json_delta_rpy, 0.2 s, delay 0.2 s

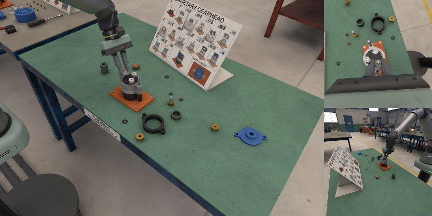R 508 -210 958, -9 -43 -90, -98 19 1, 18. Base. Camera 13 -798 1509, 55 44 -71, 64 -77 3

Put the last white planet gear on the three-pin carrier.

{"arm": {"position": {"x": 0.0, "y": 0.0, "z": -1.5}, "grip": 0.06}}
